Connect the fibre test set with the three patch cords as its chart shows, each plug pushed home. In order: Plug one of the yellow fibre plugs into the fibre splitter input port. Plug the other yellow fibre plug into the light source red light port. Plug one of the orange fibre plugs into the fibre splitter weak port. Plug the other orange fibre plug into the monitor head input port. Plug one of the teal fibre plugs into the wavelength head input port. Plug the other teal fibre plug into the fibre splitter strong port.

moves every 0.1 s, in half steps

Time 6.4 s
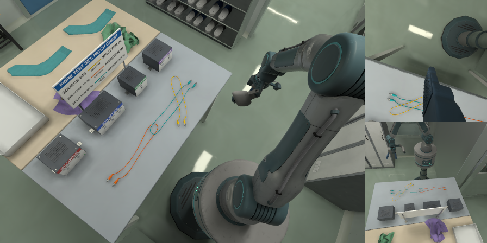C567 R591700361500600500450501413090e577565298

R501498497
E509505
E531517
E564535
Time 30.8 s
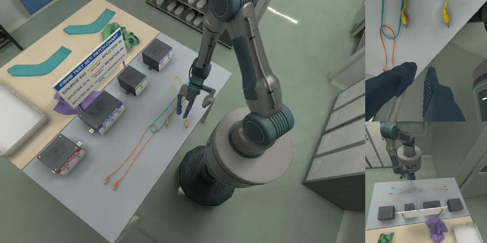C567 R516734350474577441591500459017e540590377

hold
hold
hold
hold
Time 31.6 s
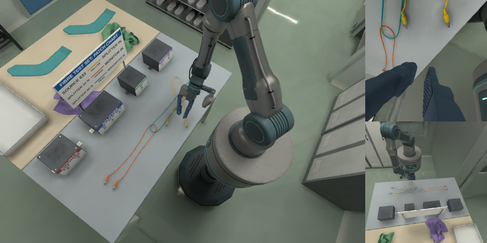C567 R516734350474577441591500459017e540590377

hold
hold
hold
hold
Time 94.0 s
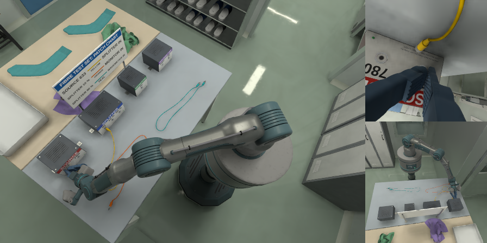C567 R374759283425555536457500410001e486654279

hold
hold
hold
hold
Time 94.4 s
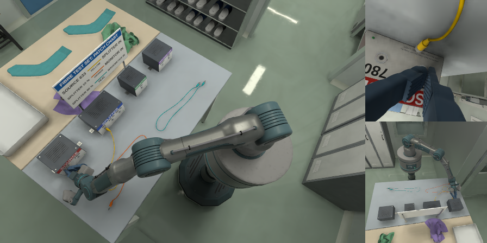C567 R374759283425555536457500410001e486654279

hold
hold
hold
hold
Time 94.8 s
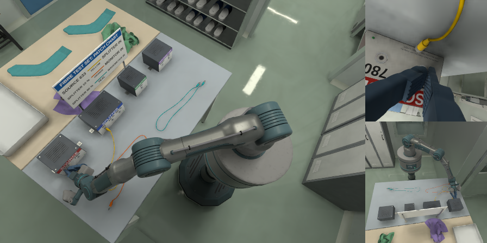C567 R374759283425555536457500410001e486654279

hold
R511496499498498501529
R522494496497494504500
R542492491493488508500
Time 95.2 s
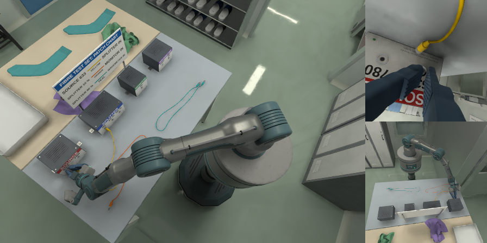C567 R376759283423555534459499409018e486652279

R559490486485482511500
R569492482484478512500
R567494482484480512500
R551496485488486508500
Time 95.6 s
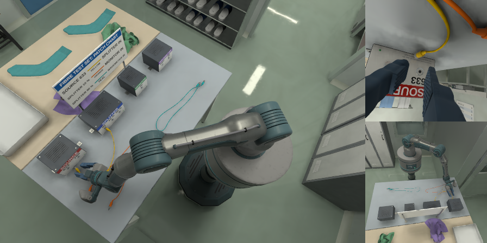C567 R387758280416551519471488405030e487641280

R532496489494492505500
R515496495497496504500
R506498499498498501500
hold
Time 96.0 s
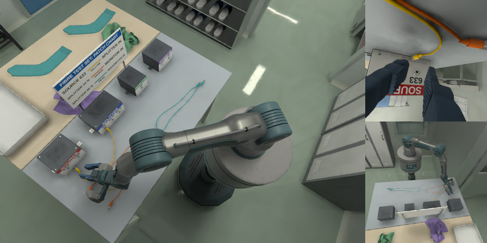C567 R393758278414549512477483404030e487639281

hold
hold
hold
hold
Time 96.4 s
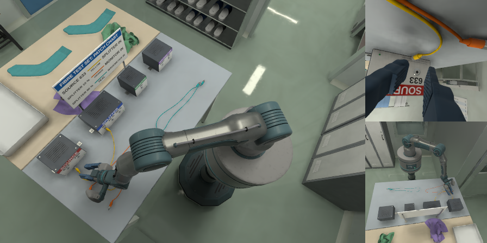C567 R393758278414549512477483404030e487639281

hold
hold
hold
hold
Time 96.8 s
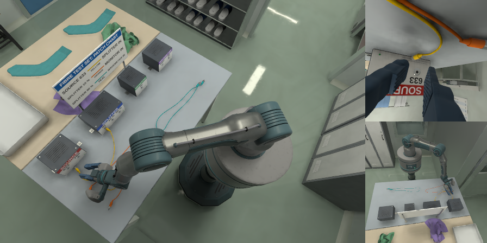C567 R393758278414549512477483404030e487639281

hold
hold
hold
hold
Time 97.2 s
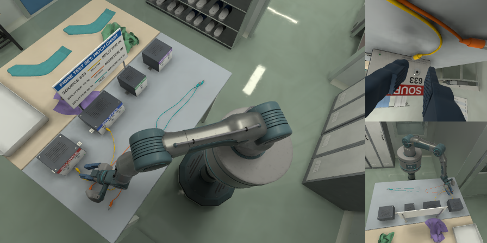C567 R393758278414549512477483404030e487639281

hold
hold
hold
hold
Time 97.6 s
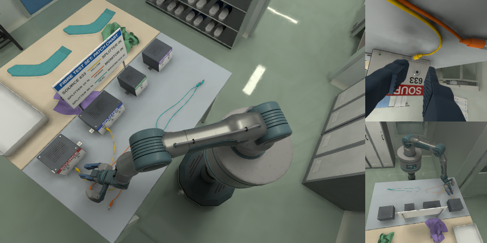C567 R393758278414549512477483404030e487639281

hold
hold
hold
hold
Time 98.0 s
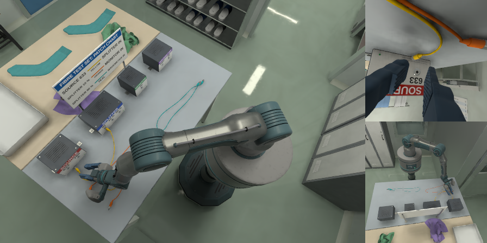C567 R393758278414549512477483404030e487639281

hold
hold
hold
hold
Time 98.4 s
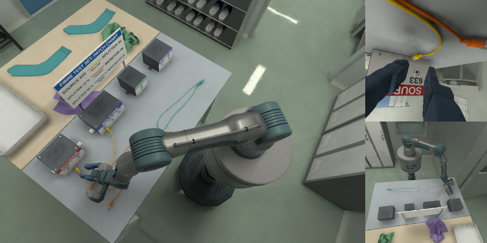C567 R393758278414549512477483404030e487639281

hold
hold
hold
hold
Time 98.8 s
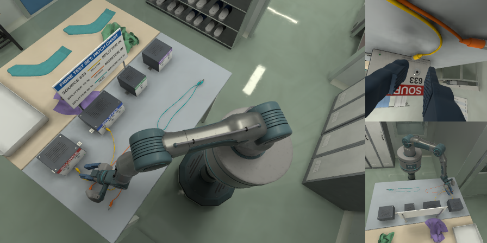C567 R393758278414549512477483404030e487639281

hold
hold
hold
hold
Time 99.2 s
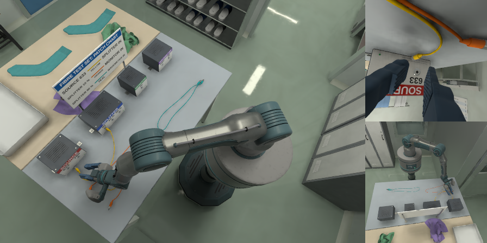C567 R393758278414549512477483404030e487639281

hold
hold
hold
hold
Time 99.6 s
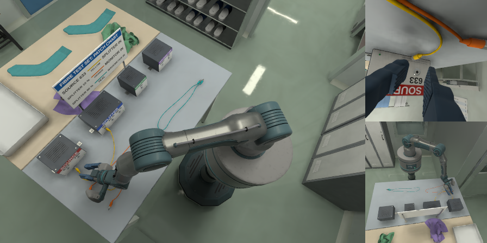C567 R393758278414549512477483404030e487639281

hold
hold
hold
hold
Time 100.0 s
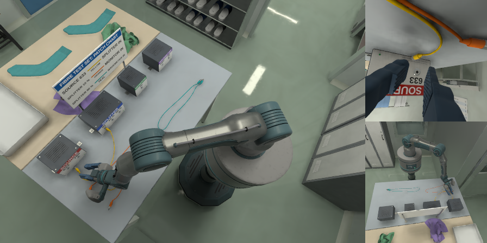C567 R393758278414549512477483404030e487639281

hold
hold
hold
hold
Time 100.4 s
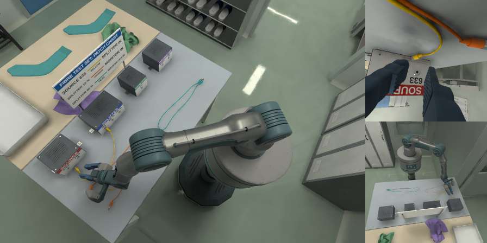C567 R393758278414549512477483404030e487639281

hold
hold
hold
hold
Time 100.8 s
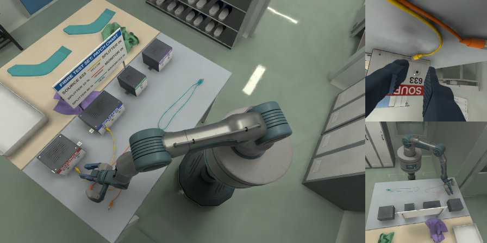C567 R393758278414549512477483404030e487639281

hold
hold
hold
hold
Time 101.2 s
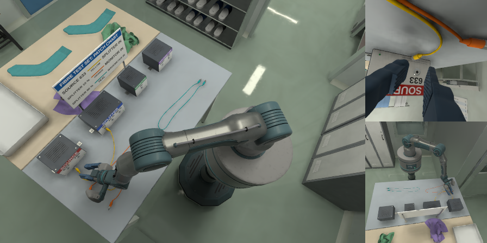C567 R393758278414549512477483404030e487639281

hold
hold
hold
hold
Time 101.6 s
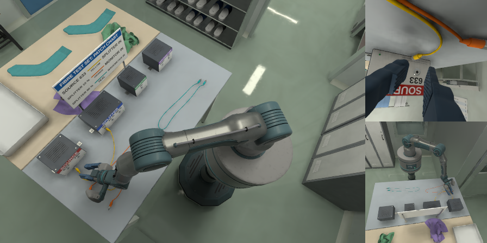C567 R393758278414549512477483404030e487639281

hold
hold
hold
hold
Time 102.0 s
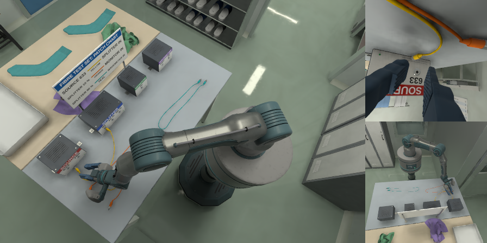C567 R393758278414549512477483404030e487639281

hold
hold
hold
hold
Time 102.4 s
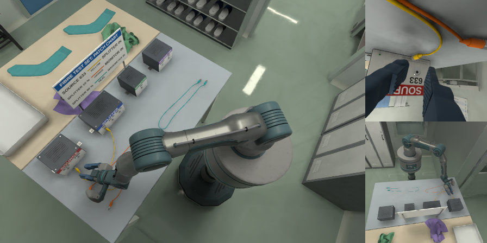C567 R393758278414549512477483404030e487639281

hold
hold
hold
hold
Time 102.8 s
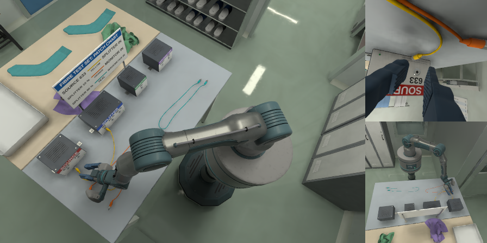C567 R393758278414549512477483404030e487639281

hold
hold
hold
hold
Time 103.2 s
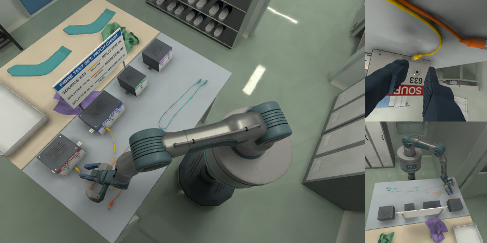C567 R393758278414549512477483404030e487639281

hold
hold
hold
hold
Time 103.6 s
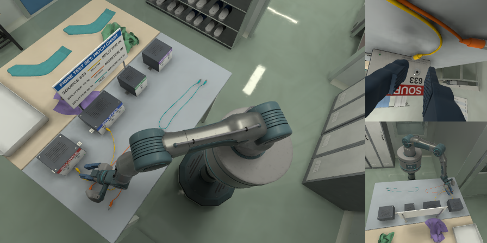C567 R393758278414549512477483404030e487639281

hold
hold
hold
hold
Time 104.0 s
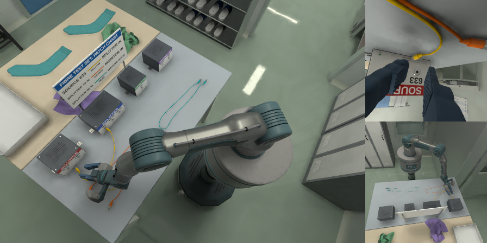C567 R393758278414549512477483404030e487639281

hold
hold
hold
hold
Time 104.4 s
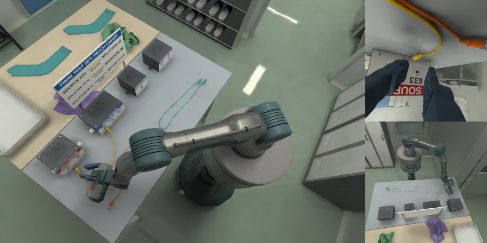C567 R393758278414549512477483404030e487639281

hold
hold
hold
hold
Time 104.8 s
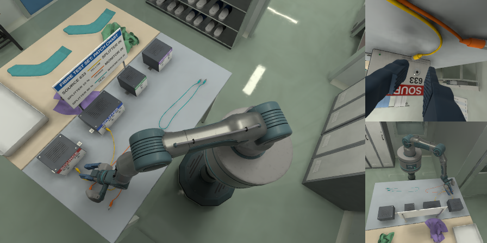C567 R393758278414549512477483404030e487639281

hold
hold
hold
hold
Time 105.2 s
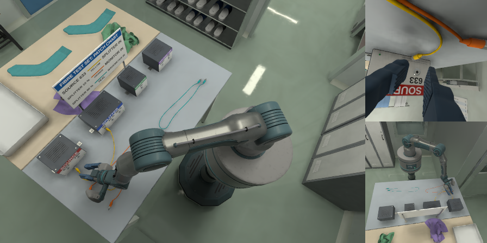C567 R393758278414549512477483404030e487639281

hold
hold
hold
hold
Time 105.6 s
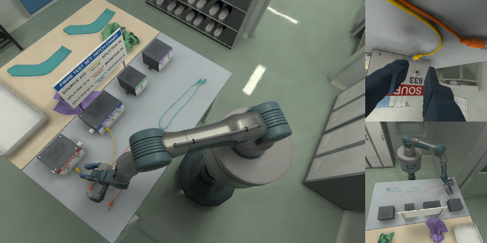C567 R393758278414549512477483404030e487639281

hold
hold
hold
hold
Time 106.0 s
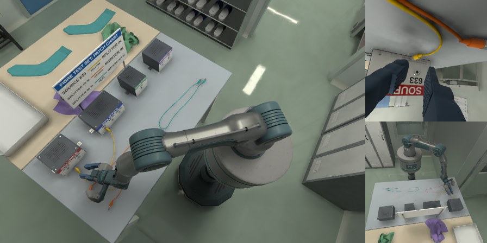C567 R393758278414549512477483404030e487639281

hold
hold
hold
hold
